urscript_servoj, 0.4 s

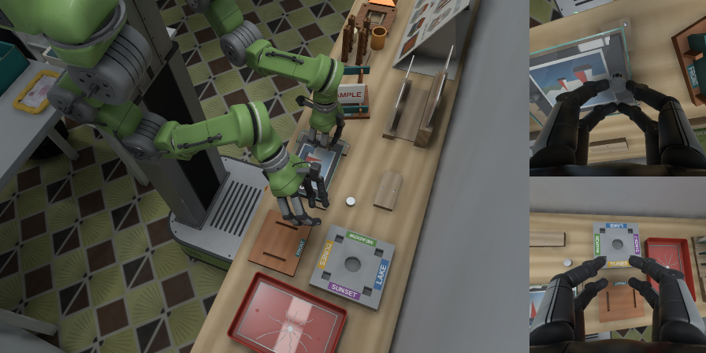R joints -5 -51 76 98 133 110 -124, 469 -216 190, 55 -15 -82, -5 -99 15, 32, tips 19 -24 147, 18 23 147, -18 24 147, -18 -23 147. L joints -22 -26 57 80 52 -138 -30, 410 64 50, 5 -1 -100, 26 97 0, 20, tips 18 17 146, 18 -19 147, -18 -7 143, -18 7 143. Torso joints 696. Base. Camera 596 -561 986, -28 42 -86, 92 39 -11
servoj([-0.0801, -0.8819, 1.3273, 1.7098, 2.3289, 1.9134, -2.1670]) # right
rq_move(191) # right
set_thumb([0.019, -0.024, 0.147]) # right
set_index([0.018, 0.023, 0.147]) # right
set_middle([-0.018, 0.024, 0.147]) # right
set_ring([-0.018, -0.023, 0.147]) # right
servoj([-0.3916, -0.4578, 0.9979, 1.3995, 0.9078, -2.4112, -0.5299]) # left
rq_move(214) # left
set_thumb([0.018, 0.017, 0.146]) # left
set_index([0.018, -0.019, 0.147]) # left
set_middle([-0.018, -0.007, 0.143]) # left
set_ring([-0.018, 0.007, 0.143]) # left
set_torso([0.696])
set_base([0.000, 0.000, 0.0000])

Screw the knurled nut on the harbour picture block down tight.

servoj([-0.0798, -0.8802, 1.3270, 1.7076, 2.3294, 1.9131, -2.1670]) # right
set_index([0.018, 0.024, 0.147]) # right
set_ring([-0.018, -0.024, 0.147]) # right
servoj([-0.4009, -0.4083, 0.8917, 1.4911, 1.0297, -2.5080, -1.3661]) # left
rq_move(245) # left
set_thumb([0.018, 0.011, 0.143]) # left
set_index([0.017, -0.006, 0.142]) # left
set_base([0.000, 0.000, 0.0002])
